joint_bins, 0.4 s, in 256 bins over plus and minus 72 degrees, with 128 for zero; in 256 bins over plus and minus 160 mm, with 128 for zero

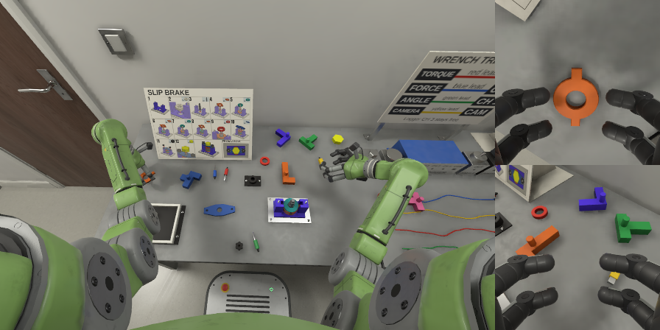R joints 35 -12 45 74 88 -115 58, 537 -283 121, 54 55 -64, 71 -70 0, 40, tips 19 -28 131, 18 28 131, -18 28 131, -18 -28 131. L joints 30 25 11 70 49 -133 62, 515 446 30, -1 0 -100, -73 -68 0, 51, tips 18 34 133, 18 -33 133, -18 -33 132, -18 33 133. Torso joints 723. Base. Head 2 57. Camera 104 3 756, 55 2 -84, 4 -100 0

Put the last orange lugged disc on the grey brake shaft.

128 128 128 128 128 128 128 81 128 128 128 128 128 128 128 128 128 128 128 128 128 130 123 124 120 141 119 103 128 128 128 128 128 128 128 128 128 128 128 128 128 128 128 128 128 128
